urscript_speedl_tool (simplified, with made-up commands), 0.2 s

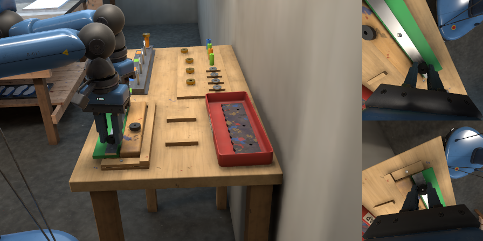R -180 440 737, 0 100 0, -98 0 18, 25. L -184 441 919, 0 100 0, -75 0 66, 27. Base. Camera 492, -2 48 88, 100 4 0

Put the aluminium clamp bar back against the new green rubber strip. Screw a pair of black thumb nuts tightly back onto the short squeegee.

right: speedl(in_tool([0.000, 0.000, 0.000, -0.01, 0.00, 2.24]), a=5)
right: rq_move(255)
left: speedl(in_tool([0.000, 0.000, 0.000, -0.02, 0.03, 2.19]), a=5)
left: rq_move(254)
set_base([0.000, 0.000, 0.00])
